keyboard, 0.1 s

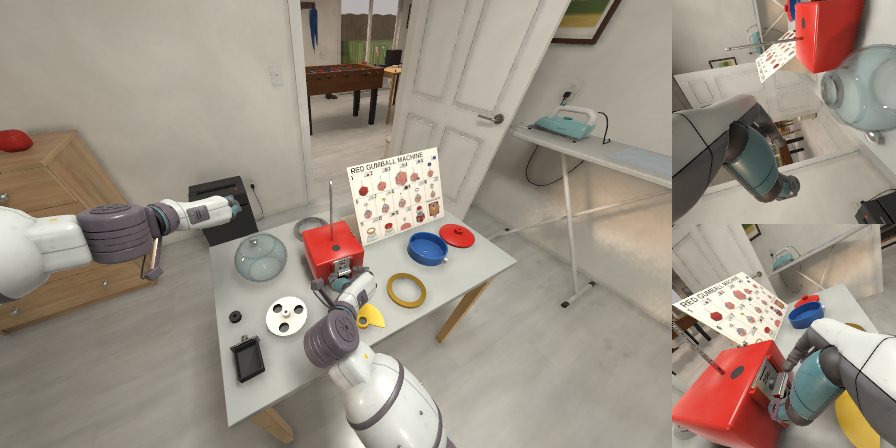R 29 554 404, -30 54 78, 93 0 36, 31, tips 21 22 153, 22 94 155, 9 54 87. L -325 374 493, -32 44 84, -93 2 -37, 34, tips 21 -21 153, 22 -95 155, 9 -54 93. Base. Head 0 41. Camera 1378, 0 66 75, 100 0 0

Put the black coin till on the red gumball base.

R> d3 r6 s6 z2 thumb 0 -1 0
